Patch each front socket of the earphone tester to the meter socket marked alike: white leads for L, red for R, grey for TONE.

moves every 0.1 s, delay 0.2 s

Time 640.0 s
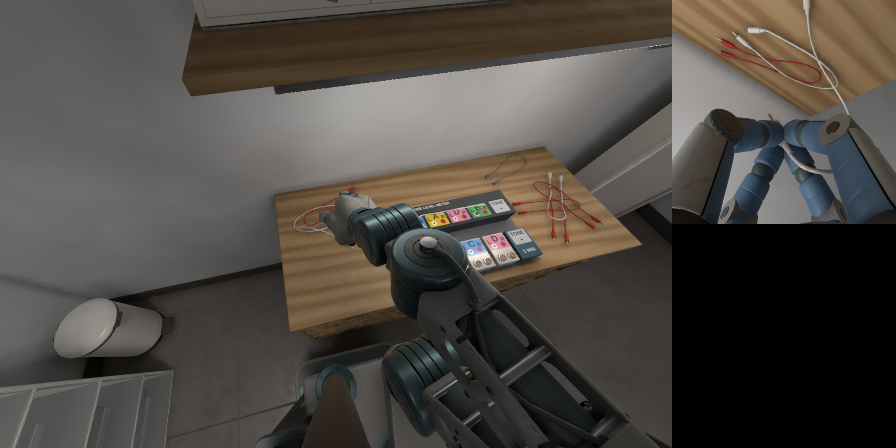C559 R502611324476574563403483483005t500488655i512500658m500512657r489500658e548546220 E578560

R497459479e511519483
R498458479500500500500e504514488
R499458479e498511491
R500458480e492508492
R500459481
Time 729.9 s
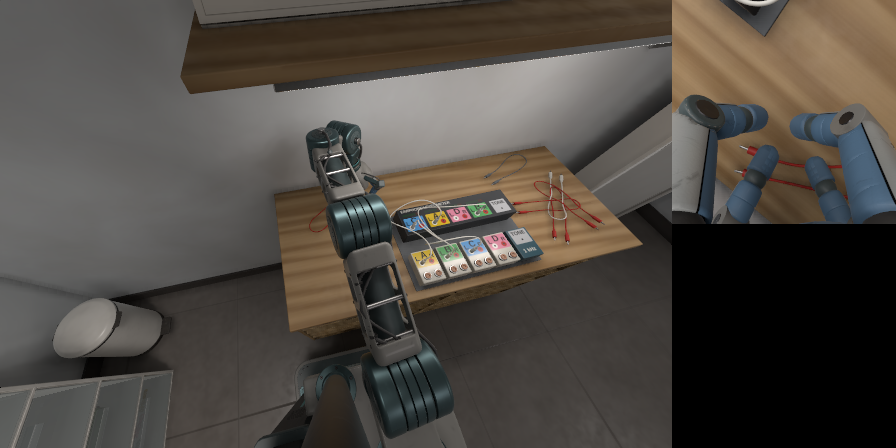C559 R521652366525597502404525491058t500468658i520500657m500545661r480500657e509581298 E578560

Rm500520498
Rm500520497
Rm500520496
Rm500519495
Rm500515496
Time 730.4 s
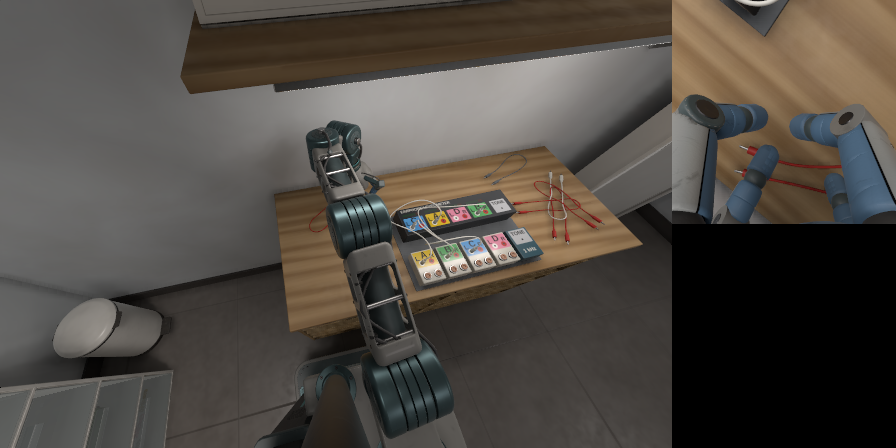C559 R521652366525597502404525491088t500468658i520500657m500574660r480500657e509581298 E578560

Rm500511497
Rm500508498
R500501500m500507498
R500510500500500499500m500506498e500496498
R500519500m500506498e500494497
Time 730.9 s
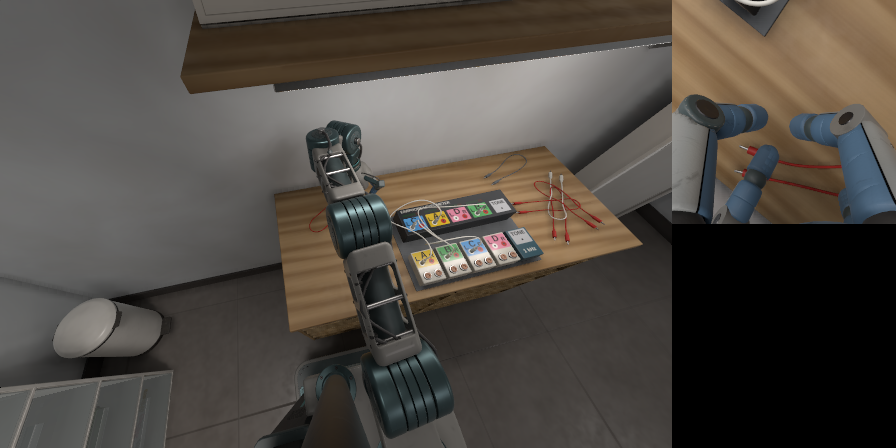C559 R521652366525597502404525491107t500468658i520500657m500594655r480500657e509581298 E578560

R499522500m500506498
R499520500501500500500m500505498
R502512493m500505498
R505503485m500505498
R506499480
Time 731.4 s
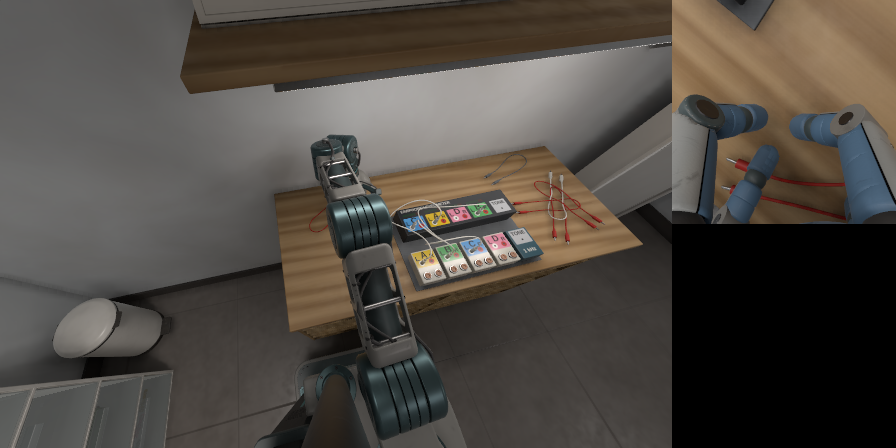C560 R521661365526596502404527491115t500468658i520500657m500602652r480500657e509580297 E578560

R506500479m500503499
R506500479
R506499479
R506499479m500499500
R507500479
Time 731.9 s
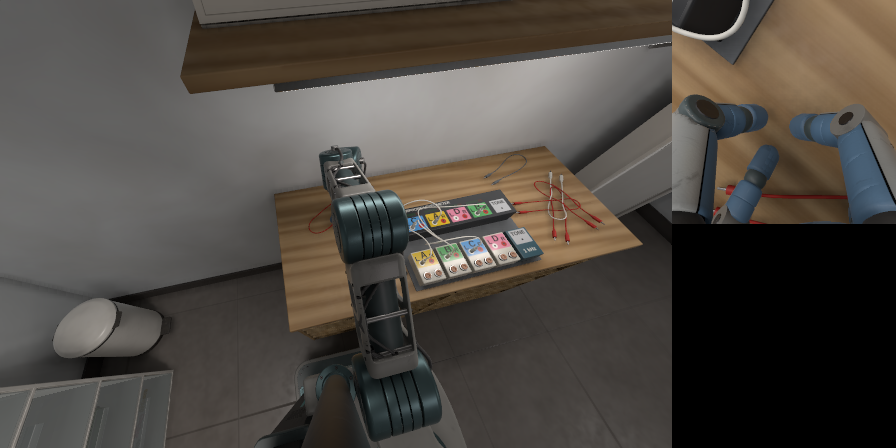C559 R524661355526597503404526492121t500468658i520500657m500607650r480500657e511568291 E578560

R507500479
R506500480
R506499480
R507499480
R506500480
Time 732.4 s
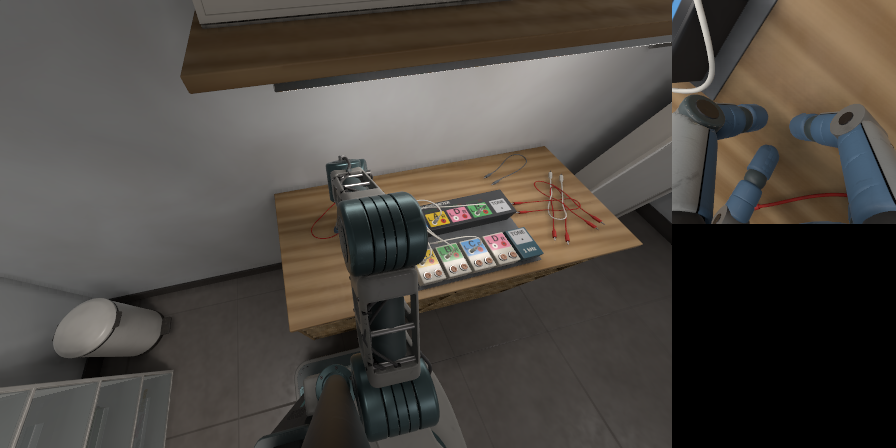C559 R527661344526596503404526492120t500468658i520500657m500606650r480500657e513560284 E578560

R505498483
R503489490
R500480499499498500500e498494491
R492479513496487503500e499500500
R484484526493475505500
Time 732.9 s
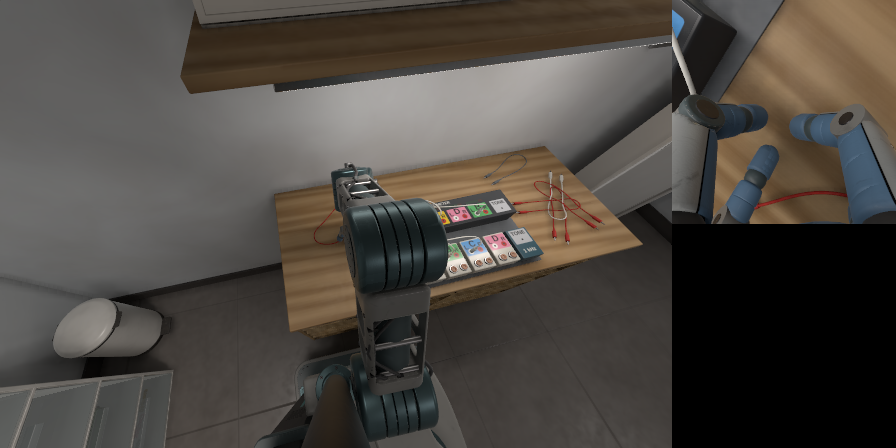C559 R529658336526597503404526491120t500468658i520500657m500606650r480500657e515555277 E578560

R483493531492467507500
R484499529492463508500
R484500527493461508500
R484501528495461508500
R484501529496463509500
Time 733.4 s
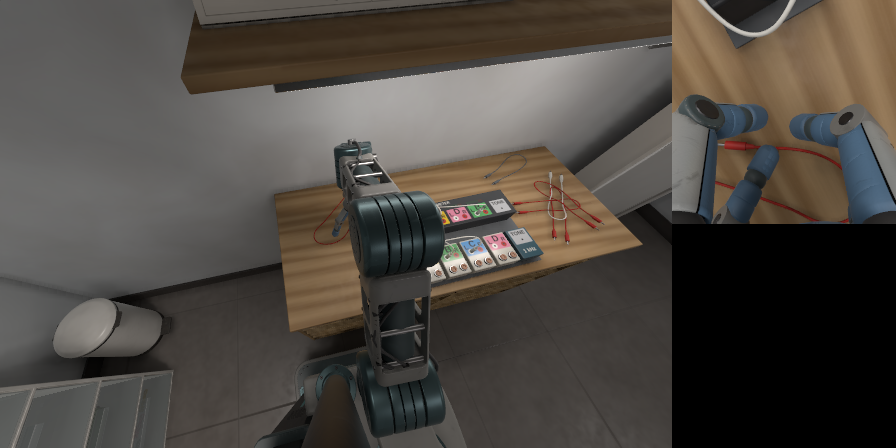C559 R521653349515599501420513442120t500468658i520500657m500606650r480500657e517558283 E578560

R485501528498466508500
R487501523499475506500
R489501517500484504500
R494500510500492503500
hold
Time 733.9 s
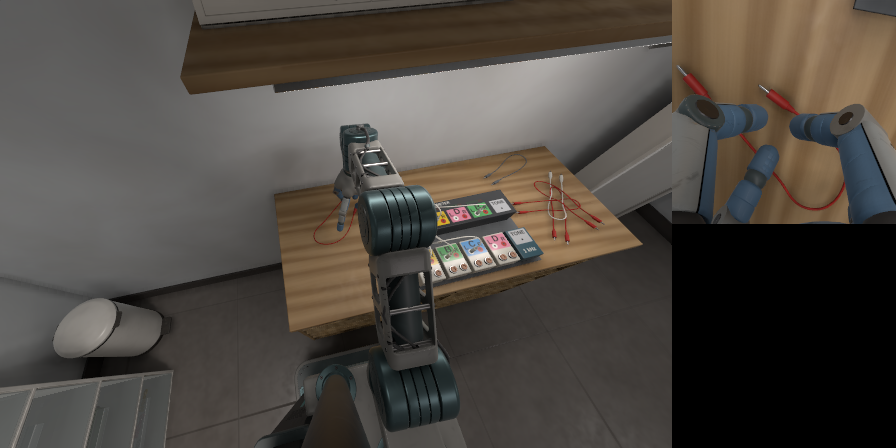C559 R513654363502600500464501407120t500468658i520500657m500606650r480500657e521568293 E578560

hold
hold
R507510499500499500500
R514520498500497500500
R515524498500497501500
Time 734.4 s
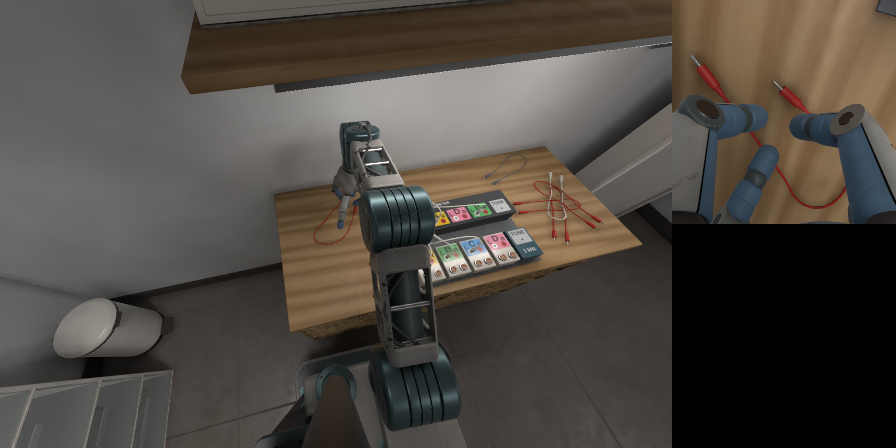C559 R512654365500600500468500405120t500468658i520500657m500606650r480500657e522571295 E578560

R509521498501498501500
R505516499501499500500
R501511500
R500507500
R500505500500500500500
